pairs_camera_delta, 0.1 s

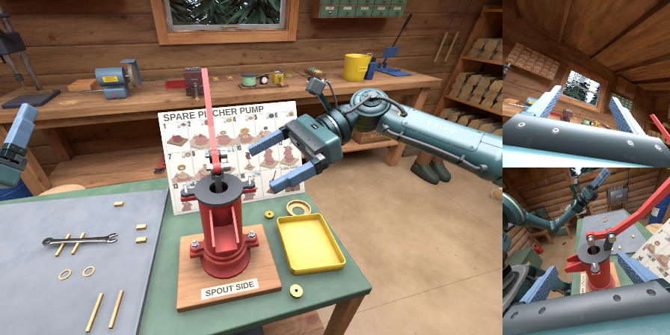R 25 -4 414, -88 47 -1, -30 -53 79, 110. L -412 -86 381, 0 -92 39, 99 -6 -14, 90. Base. Head -11 34. Camera 507, 0 -82 -57

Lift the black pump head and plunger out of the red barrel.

R: position x=-29 y=+8 z=+9 rotation rx=+0.2 ry=-0.4 rz=+0.4 | L: position x=+0 y=+5 z=+1 rotation rx=+5.9 ry=-15.3 rz=-3.4 | base forward=+0 left=+0 turn_left=+0.0 | head pan=+0.1 tilt=-0.1
